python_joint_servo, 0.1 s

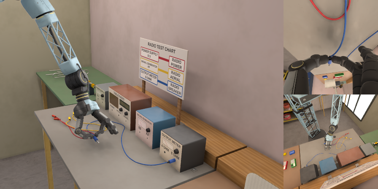R joints -13 71 -25 104 -9 17 45, 612 -212 58, -14 -45 -88, 83 -53 14, 6, tips 0 -18 159, 30 94 176, 0 12 161, -30 94 177. Torso joints 746. Camera -293 -934 680, 83 44 -34, 48 -88 3
arm.servo_j([-0.219, 1.231, -0.441, 1.813, -0.165, 0.303, 0.794])
arm.gripper.move(0.006)
arm.move_thumb(0.000, -0.018, 0.159)
arm.move_index(0.030, 0.094, 0.176)
arm.move_middle(0.000, 0.012, 0.161)
arm.move_ring(-0.030, 0.094, 0.177)
torso.move(0.746)

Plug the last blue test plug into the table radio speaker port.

arm.servo_j([-0.282, 1.204, -0.474, 1.881, -0.262, 0.177, 0.703])
arm.gripper.move(0.000)
arm.move_thumb(0.000, -0.008, 0.152)
arm.move_middle(0.000, -0.002, 0.152)
arm.move_ring(-0.030, 0.094, 0.176)
